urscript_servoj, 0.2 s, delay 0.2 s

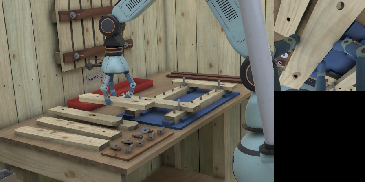R joints -8 12 104 -1 52 105, 439 63 110, 0 2 -100, -13 -99 -2, 60, tips 0 -46 147, 26 21 145, -26 21 145. Torso joints 167. Base. Camera -271 1234 467, 46 -86 -24, -89 -46 -6
servoj([-0.1319, 0.2139, 1.8211, -0.0109, 0.9108, 1.8374])
rq_move(148)
set_thumb([0.000, -0.046, 0.147])
set_index([0.026, 0.021, 0.145])
set_middle([-0.026, 0.021, 0.145])
set_torso([0.167])
set_base([0.000, 0.000, 0.0000])

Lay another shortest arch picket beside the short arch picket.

servoj([0.0994, 0.0769, 2.0454, 0.0456, 0.8280, 1.5798])
rq_move(175)
set_thumb([0.000, -0.029, 0.144])
set_index([0.019, 0.011, 0.142])
set_middle([-0.020, 0.012, 0.142])
